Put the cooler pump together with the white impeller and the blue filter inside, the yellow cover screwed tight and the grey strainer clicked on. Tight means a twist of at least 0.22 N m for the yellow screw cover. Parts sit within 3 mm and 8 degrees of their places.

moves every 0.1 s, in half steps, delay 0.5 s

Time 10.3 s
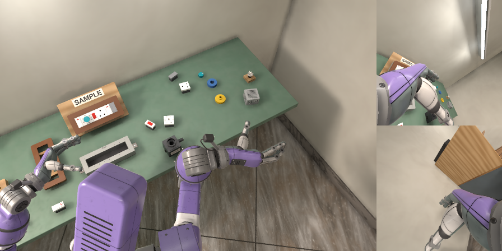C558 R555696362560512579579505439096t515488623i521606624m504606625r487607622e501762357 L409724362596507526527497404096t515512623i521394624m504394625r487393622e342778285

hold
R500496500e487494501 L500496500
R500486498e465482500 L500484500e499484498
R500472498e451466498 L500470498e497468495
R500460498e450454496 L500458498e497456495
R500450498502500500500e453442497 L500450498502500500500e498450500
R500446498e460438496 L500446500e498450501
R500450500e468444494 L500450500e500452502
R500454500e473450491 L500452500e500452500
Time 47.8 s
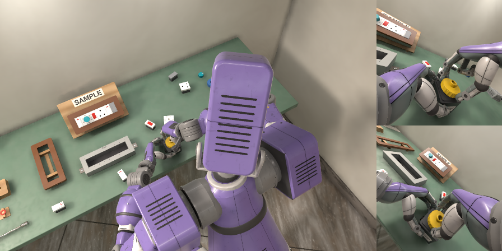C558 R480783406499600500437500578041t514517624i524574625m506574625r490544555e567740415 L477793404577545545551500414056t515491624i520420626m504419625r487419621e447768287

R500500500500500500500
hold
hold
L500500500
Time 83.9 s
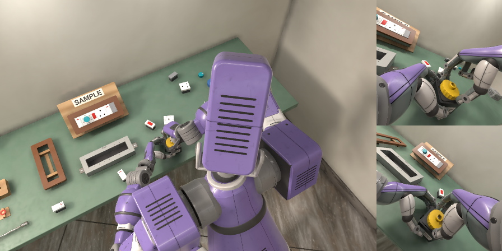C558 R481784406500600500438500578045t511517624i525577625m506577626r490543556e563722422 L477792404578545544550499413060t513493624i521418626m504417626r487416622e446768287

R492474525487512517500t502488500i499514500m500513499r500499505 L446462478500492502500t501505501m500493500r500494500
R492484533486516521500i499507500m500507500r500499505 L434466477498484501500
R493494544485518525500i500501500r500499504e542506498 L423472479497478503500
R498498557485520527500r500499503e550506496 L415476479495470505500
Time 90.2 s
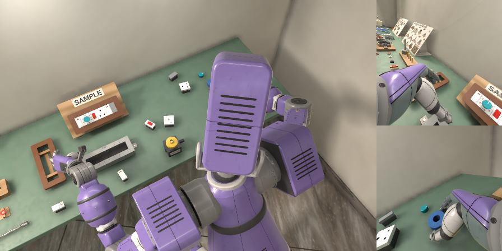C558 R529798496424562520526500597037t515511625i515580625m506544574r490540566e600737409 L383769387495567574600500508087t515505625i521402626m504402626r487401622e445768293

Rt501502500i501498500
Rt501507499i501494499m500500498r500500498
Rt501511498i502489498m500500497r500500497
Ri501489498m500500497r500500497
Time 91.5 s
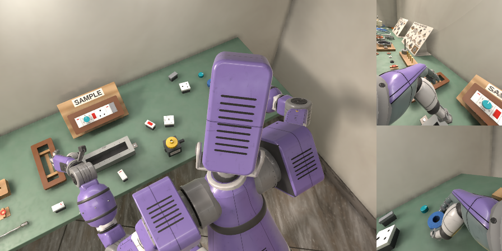C558 R529798496424562520526500597028t515515625i515573625m506544568r490540560e600737409 L383769387495567574600500508087t515505625i521402626m504402626r487401622e445768293

R471472410500474500500e540472487
R467474401500472502500e538472489
R467476399500472502500
R467478399500472500500
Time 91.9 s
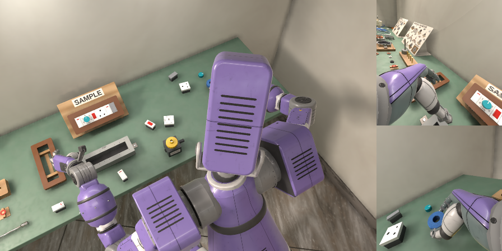C558 R528794491424562517522500597028t515516624i515573625m506544565r490542557e604734408 L383769387495567574600500508087t515505625i521402626m504402626r487401622e445768293

R466476397500472500500
R467478399500472500500
R467476401500472500500
R465476399498472501500
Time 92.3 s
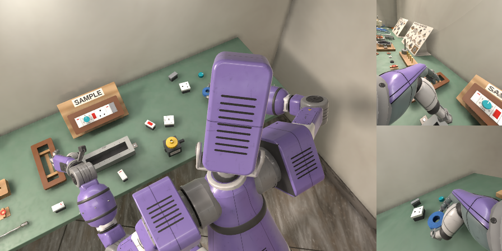C558 R522788472422562504505500600028t515516624i515573625m506544563r490542556e613729405 L383769387495567574600499508087t515505625i521402626m504402626r487401622e445768293

R467476399498472501500
R468478404500472500500e500484506
R470480414500476500500
R477482428500480500500
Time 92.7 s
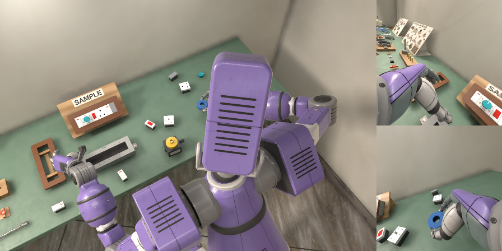C558 R515783451422562490486499599028t515516624i515573625m506544563r490542556e618725403 L383769387495567574600500508087t515505625i521402626m504402626r487401622e445768293

R482486446500484500500
R488492464500490500500
R494496484
hold
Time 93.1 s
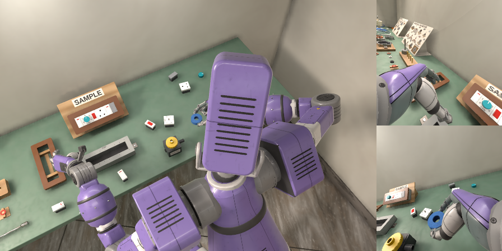C558 R507778429426562474467500594028t515516624i515573625m506544563r490542556e619723403 L383769386495567574600500508087t515505625i521402626m504402626r487401622e445768293

R500500500
hold
hold
hold
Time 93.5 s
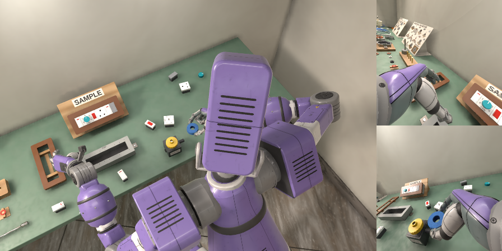C558 R504775417429562466457500590028t515516624i515573625m506544563r490542556e618722404 L383769386495567574600500508087t515505625i521402626m504402626r487401622e445768293

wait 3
R493500496
R482500491
R468500486
R459500484
R448502479
R440502475e447530522
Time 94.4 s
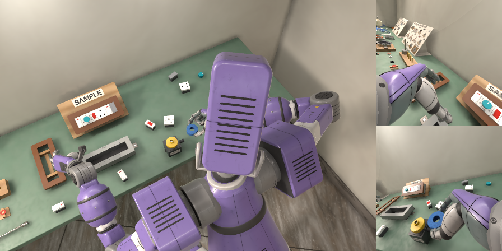C558 R503775416429562466456500590028t515516624i515573625m506544563r490542556e618722404 L383769387495567574600500508087t515505625i521402626m504402626r487401622e445768293

R443504473498500500500
R448506477
R461510482
R474510489t502512499m500501500r500501500
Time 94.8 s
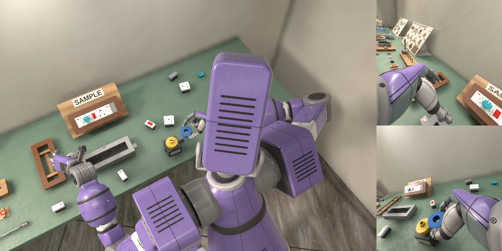C558 R496775413429562466456500590028t515516624i515573625m506544563r490542556e614726406 L383769387495567574600500508087t515505625i521402626m504402626r487401622e445768293

R487508495
R495506497
hold
R500502500
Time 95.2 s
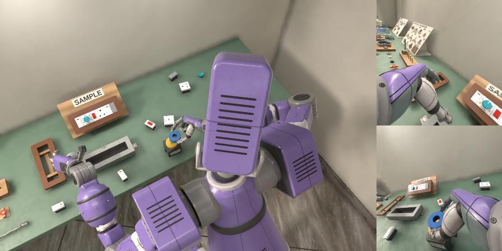C558 R484776408430562465456501590028t515516624i515573625m506544563r490542556e603732410 L383769387495567574600500508087t515505625i521402626m504402626r487401622e445768293

hold
hold
hold
R500504500501500502500
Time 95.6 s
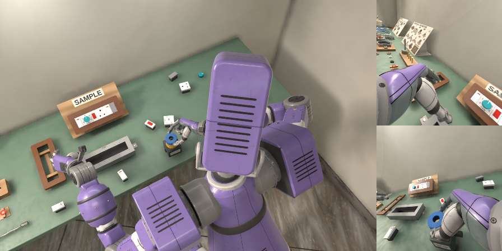C558 R482778407430562465456501590029t516515625i515573625m506545563r490543556e600735410 L383769387495567574600500508087t515505625i521402626m504402626r487401622e445768293

R502508500
R502512500
R500512502
R500512500
R500510498
R500506500
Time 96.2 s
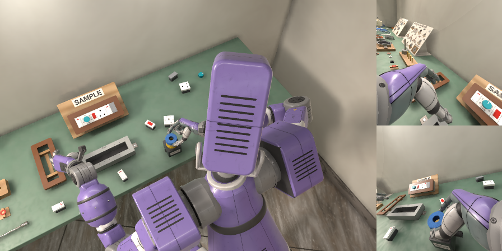C558 R482779407429561466456500590029t516515625i515573625m506545563r490543556e600736410 L383769387495567574600500508087t515505625i521402626m504402626r487401622e445768293

hold
hold
hold
Rt500506499i501494499
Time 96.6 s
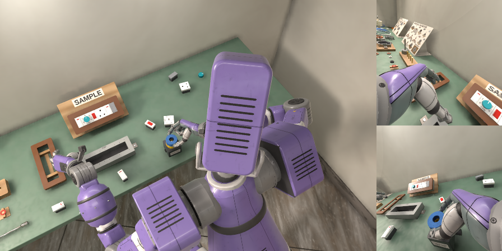C558 R482781407429561466456499590029t516515625i515573625m506545563r490543556e600737409 L383769387495567574600500508087t515505625i521402626m504402626r487401622e445768293

R500498500t500499500i500499500
R500496500i500501500
R500496500t500499500i500502500
R504492501t500499500i500502500
R511488505t500497500i500503500
R528482511500508500500t500493500i500509500m500499504r500498504
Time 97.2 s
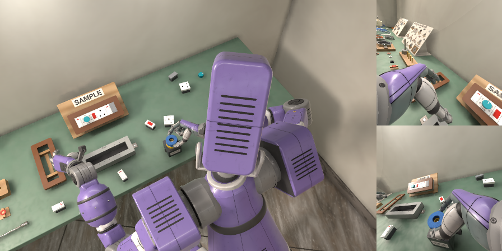C558 R482781407429561466456499590029t516515625i515573625m506545563r490543556e600738408 L383769387495567574600500508087t515505625i521402626m504402626r487401622e445768293

R543482519500518500500t500488500i500514500m500498507r500497506e537482491
R561484529500530498500t499485500i500517500m500498507r500497507
R573490539500542498500t499484499i500517499m500500506r500499505
R583500549500552500500t500487498i500515498m500501504r500500504
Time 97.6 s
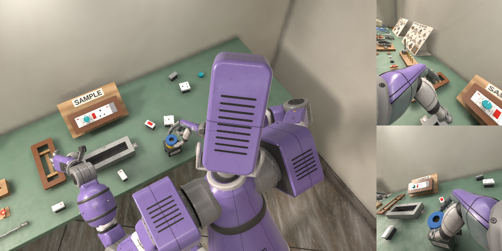C558 R482780407429561466456499590032t516513625i515576625m506545563r490543556e600737409 L383769387495567574600500508087t515505625i521402626m504402626r487401622e445768293

R585508558500560500500m500501503e536498472
R585510564499564498500
R585510566499568498500
R586510560500568498500
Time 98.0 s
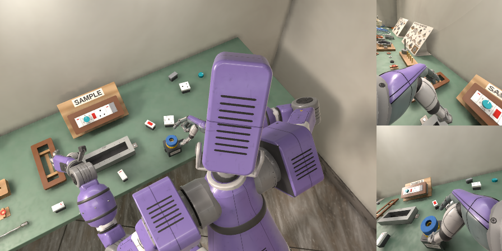C558 R491777411426562475468499595051t515501625i515590626m506543569r490540562e608734406 L383769386495567574600499508087t515505625i521402626m504402626r487401622e445768293

R592512554500568498500e502510490
R595512540499566498500e502508492
R600512531499566498500
R602512519498566500500e503524478
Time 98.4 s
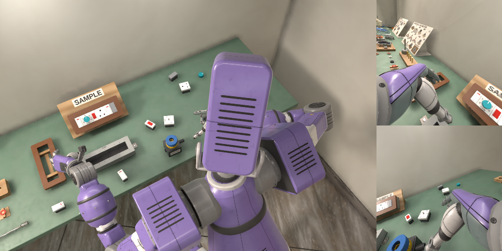C558 R508777424422563507509500600071t515488623i515606624m506544574r490540566e616733400 L383769386495567574600499508087t515505625i521402626m504402626r487401622e445768293

R606512514498568500500e506534467
R606512512499568498500e506542460
R604512513499566498500e502544459
R593512515499560498500e499542461
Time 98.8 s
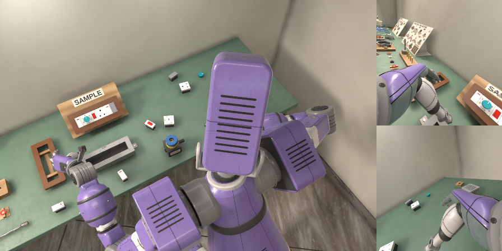C558 R528779437435563542554500584072t515488623i515606624m506544574r490540566e618734398 L383769387495567574600500508087t515505625i521402626m504402626r487401622e445768293

R576510517498552500500e492540465
R555508518498538500500e489536470
R536508513498524500500e489530479
R519504507499514498500e491520487
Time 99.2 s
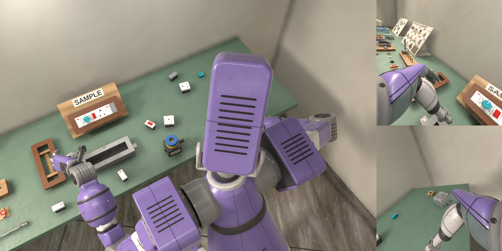C558 R551781441461564566586501550072t515488623i515605624m506544574r490540566e620739392 L383769386495567574600500508087t515505625i521402626m504402626r487401622e445768293

hold
hold
hold
hold
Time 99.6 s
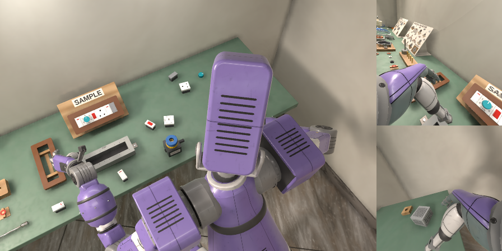C558 R569783445487565575599501516072t515488623i515605624m506544574r490540566e619747384 L383769387495567574600500508087t515505625i521402626m504402626r487401622e445768293

Ri501500500m500500501
Ri502500500m499501512r500499505
Ri504501500m498512532r499502527
Ri505501500m498541546r498529551
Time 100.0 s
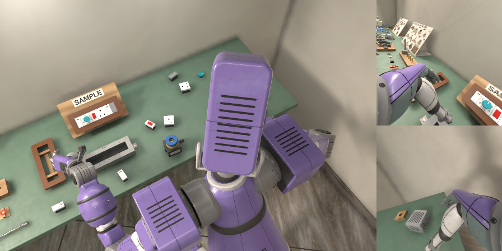C558 R571783445492566575599500510072t515488623i515605624m506544574r490540566e618749383 L383769387495567574600500508087t515505625i521402626m504402626r487401622e445768293

Rm499554536r498557548
Rm500543515r499556525
Rm500525501r499538503
Rm500511499r500517498
Rm500506500
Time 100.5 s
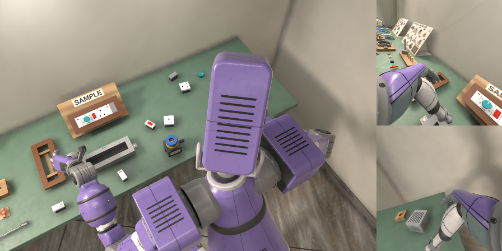C558 R571783445492566575599500510075t515488623i518606624m505549600r489539585e618749383 L383769387495567574600500508087t515505625i521402626m504402626r487401622e445768293

hold
hold
hold
hold
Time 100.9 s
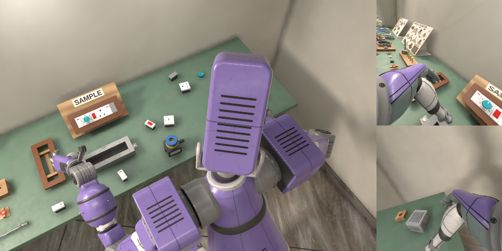C558 R571783445492566575599500510096t515488623i521606624m504603625r488602623e618749383 L383769387495567574600500508087t515505625i521402626m504402626r487401622e445768293

hold
R502500509t500510501i500491501m500495500r500496500
R503500521i500490501m500490500r500490500e497506497
R505500536t500509501i500492501m500488500r500489500e493512494
R507502547t500506500i500494500m500495500r500496500e489516493
R508502560502498500500t500503500i500498500r500496500e483520494
R507506564t500507500i500496500m500499500e477526492
R508512560t499500500i500499500m500497500e473528493
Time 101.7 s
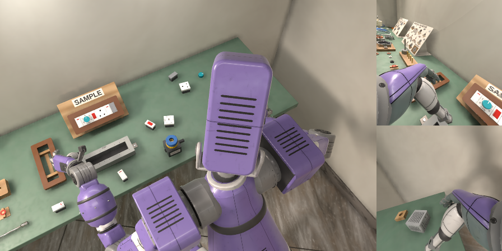C558 R571783446492566575599500510096t515490623i521603625m504605625r488605622e618749383 L383769386495567574600500508087t515505625i521402626m504402626r487401622e445768293

R505518553e468528494
R502526542t500498500e467528492
R499530531e469526490
R497526520e479520495
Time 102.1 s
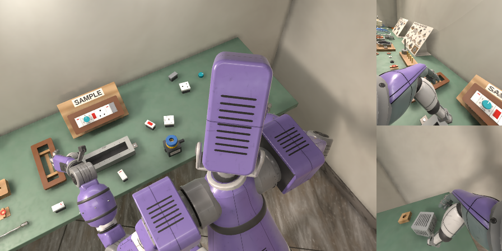C558 R573784456492566575599500511079t516501624i521593625m504596625r488596622e616752382 L383769387495567574600500508087t515505625i521402626m504402626r487401622e445768293

R499522514e486510499 L500500500
R500514508e494504500
R499506506
R500504502
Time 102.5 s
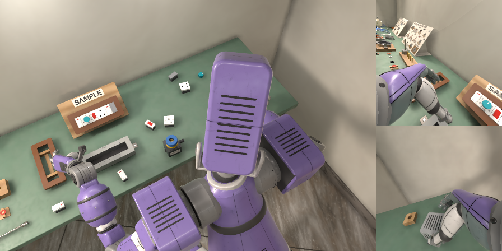C558 R574788467491566575599500511076t515502624i521592625m504593625r488593622e609758381 L383769387495567574600500508087t515505625i521402626m504402626r487401622e445768293

hold
hold
R500502500t500504500i500496500m500497500r500498500
Rt500506500i500494500m500495500r500496500
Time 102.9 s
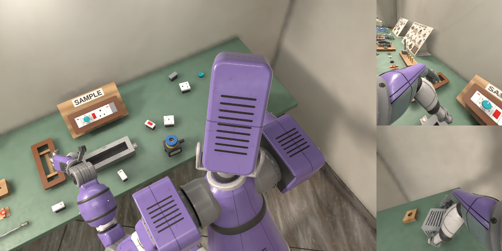C558 R574792471491565575599500511076t515502624i521592625m504593625r488593622e606761380 L383769387495567574600500508087t515505625i521402626m504402626r487401622e445768293

R500502500t500506500i500494500m500495500
Rt500506500i500494500m500495500r500496500
Rt500506500i500495500m500495500r500496500
Rt500505500i500495500m500495500r500496500
Rt500500501i501500500m500495500r500496500
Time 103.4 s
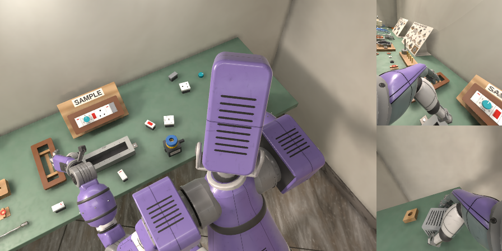C558 R574793471491565575599500511074t515502624i521591625m504592625r488593622e605761380 L383769387495567574600500508087t515505625i521402626m504402626r487401622e445768293

Rt500505500i500498500m500499500r500494500
Rt501517499i500492500m500497500r500494500
Rt501528496i499486499m500495499
Rt501531494i500484498m500492498r500496499
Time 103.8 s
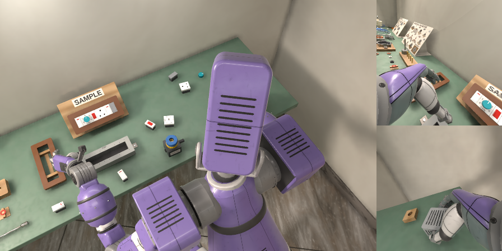C558 R574793471491565575599500511061t515509624i521584625m504585625r488587622e605761380 L383769387495567574600500508087t515505625i521402626m504402626r487401622e445768293

Ri500482498m500491498
Rt501530494r500495499
hold
R498500500
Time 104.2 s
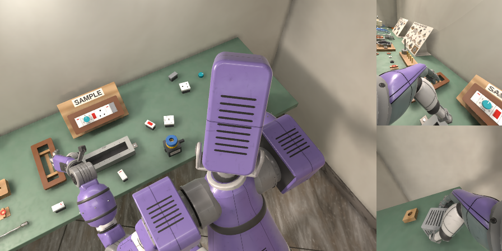C558 R574793471491565575599500511058t516510624i521583625m504583625r488583622e605761380 L383769387495567574600500508087t515505625i521402626m504402626r487401622e445768293

R499494498500498500500
R495486495500494500500
R489480487500486500500
R477474478500474500500
R464470464500460500500
R452468453500446500500e566456483
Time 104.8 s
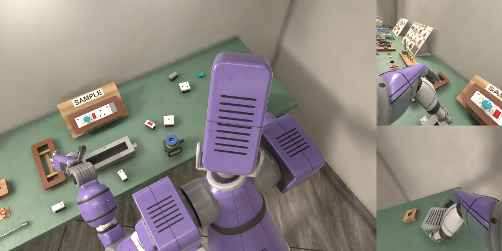C558 R573793471491565575599500511056t516512625i521583625m504583625r488583622e605761380 L383769387495567574600500508087t515505625i521402626m504402626r487401622e445768293

R442470444500436500500e576438486
R434474440500430500500t499530494e574426494
R431474438500428500500e565418502
R429476437500426500500e557412512
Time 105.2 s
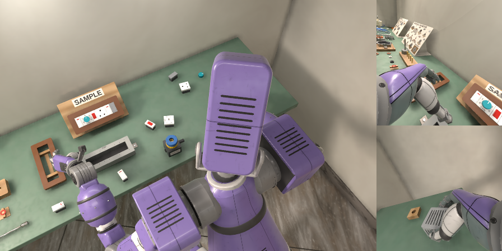C558 R570789468484565574598500521056t516512625i521583625m504583625r488583621e610759379 L383769387495567574600499508087t515505625i521402626m504402626r487401622e445768293

R427472437500426500500e546408522
R427474439500426500500e531410532
R427472439500424500500
R428476441498426500500
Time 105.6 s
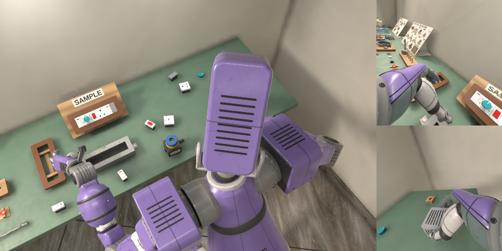C558 R558783457454565560579500561056t516512625i521583625m504583625r488583621e624748376 L383769387495567574600500508087t515505625i521402626m504402626r487401622e445768293

R426474440498426500500
R427474445500428500500
R437476454500438502500
R446478462501448502500
